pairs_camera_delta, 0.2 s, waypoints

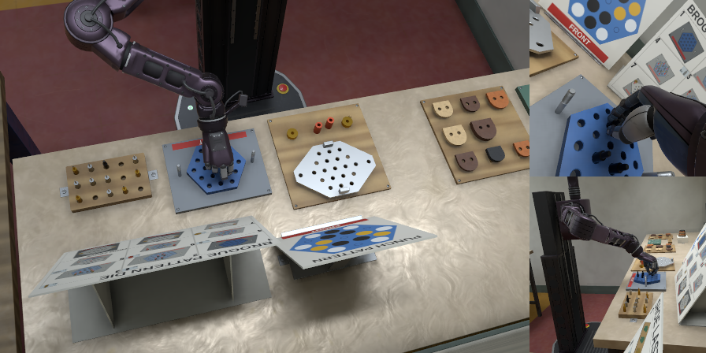R -95 -16 1176, -7 50 87, 26 85 -47, 4, tips 13 30 105, 20 47 106, 5 48 105, -9 36 47, -18 35 43. Base. Camera 1908, 9 -42 -90

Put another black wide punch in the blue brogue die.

position x=+0 y=+0 z=+0 grip=+8 thumb thumb_x=+0 thumb_y=-3 thumb_z=+0 index index_x=+0 index_y=+5 index_z=+0 middle middle_x=+0 middle_y=+4 middle_z=+0 ring ring_x=+0 ring_y=+0 ring_z=+0 little little_x=+0 little_y=+0 little_z=+1 | base forward=+0 left=+0 turn_left=+0.0
